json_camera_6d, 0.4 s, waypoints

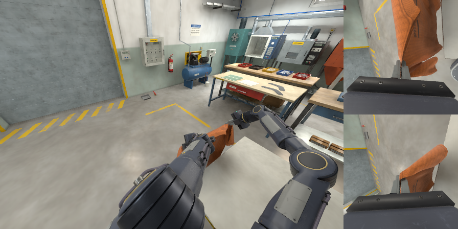R 389 63 811, -41 33 85, 48 87 -10, 3. L 82 173 658, -16 25 95, 21 95 -22, 3. Base. Head 0 35. Camera 1611, 0 -82 -58
{"right": {"position": [0.389, 0.063, 0.811], "rotation": [0.776, -0.371, 0.509, 0.483, 0.870, -0.102], "gripper": 0.003}, "left": {"position": [0.082, 0.173, 0.658], "rotation": [0.963, -0.168, 0.211, 0.214, 0.953, -0.216], "gripper": 0.003}, "base": [0.000, 0.000, 0.000], "head": [0.000, 0.612]}

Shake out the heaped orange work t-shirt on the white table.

{"right": {"position": [0.410, 0.117, 0.860], "rotation": [0.747, -0.390, 0.538, 0.536, 0.832, -0.142], "gripper": 0.000}, "left": {"position": [0.106, 0.234, 0.694], "rotation": [0.945, -0.196, 0.263, 0.267, 0.925, -0.270], "gripper": 0.000}, "base": [0.000, 0.000, 0.000], "head": [0.000, 0.612]}
